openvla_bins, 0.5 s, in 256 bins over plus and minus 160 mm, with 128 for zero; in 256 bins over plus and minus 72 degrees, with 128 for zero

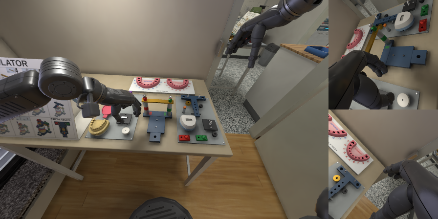R 260 -183 381, -4 69 72, -20 -71 67, 96, tips 15 -12 123, 21 106 124, 4 106 125, -13 107 122, -28 104 102. L -135 28 419, -3 68 74, -78 45 -44, 42, tips 15 -18 124, 23 -75 125, 6 -75 125, -10 -40 66, -21 -39 60. Base. Camera 1248, 4 -69 -72

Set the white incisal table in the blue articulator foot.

128 128 128 128 128 128 255 128 128 128 128 128 128 128 128 128 128 128 128 128 128 128 112 156 146 127 126 126 112 128 128 128 128 128 128 128 128 128 128 128 128 128 128 128 128 128 128
